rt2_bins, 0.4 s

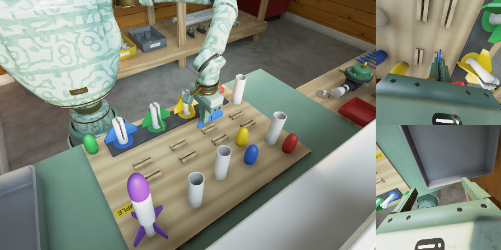R 478 -254 249, 0 0 -100, 0 -100 0, 110. L 434 358 89, -1 0 -100, -99 -15 1, 3. Base. Camera 909 68 620, -63 30 -71, 43 90 1

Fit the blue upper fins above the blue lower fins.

0 128 128 128 128 128 128 0 124 107 170 128 127 159 254 128 128 128
